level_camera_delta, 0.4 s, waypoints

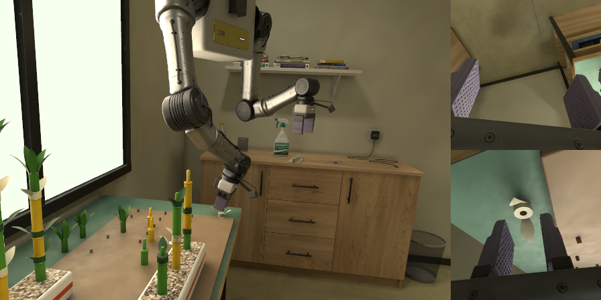R 2 398 1064, -29 95 8, -28 0 -96, 32. L 322 132 1241, 0 100 0, -60 0 -80, 94. Base. Camera 441, 1 18 98, 100 -4 0

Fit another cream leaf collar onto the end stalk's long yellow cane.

R493524503501500499468 L500500500 B500500500
